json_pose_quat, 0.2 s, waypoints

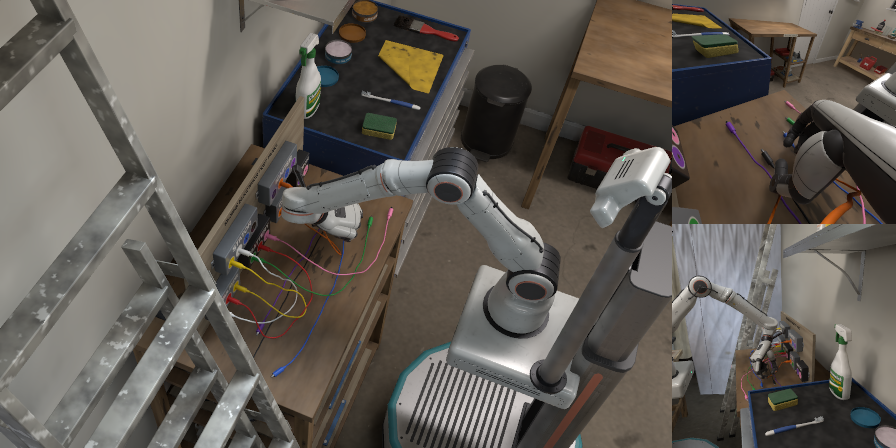R 609 -88 34, 26 -28 -93, -83 -55 -6, 13, tips 24 42 155, 24 91 157, 9 61 105, -14 57 93, -30 55 84. Base. Camera 177 1174 1737, 20 -58 -79, -92 -38 5
{"arm": {"position": [0.609, -0.088, 0.034], "rotation": [0.062, 0.862, -0.469, 0.183], "gripper": 0.013, "thumb": [0.024, 0.042, 0.155], "index": [0.024, 0.091, 0.157], "middle": [0.009, 0.061, 0.105], "ring": [-0.014, 0.057, 0.093], "little": [-0.030, 0.055, 0.084]}, "base": [0.000, 0.000, 0.000]}

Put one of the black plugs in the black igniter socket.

{"arm": {"position": [0.627, -0.105, 0.019], "rotation": [0.061, 0.862, -0.468, 0.184], "thumb": [0.025, 0.042, 0.154], "ring": [-0.014, 0.058, 0.093]}}
